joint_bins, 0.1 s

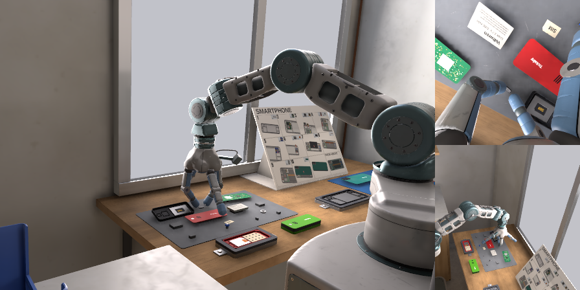R joints 57 -70 60 61 0 59 -66, 646 -28 779, 0 0 -100, 19 98 0, 13, tips 0 -16 157, 124 0 138, 0 16 158, -124 0 138. Torso joints 545. Camera -175 596 1162, 76 -62 -21, -62 -78 5

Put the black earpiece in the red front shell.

128 128 128 128 128 128 128 21 128 128 128 128 128 128 128 128 128 128 128 128 128
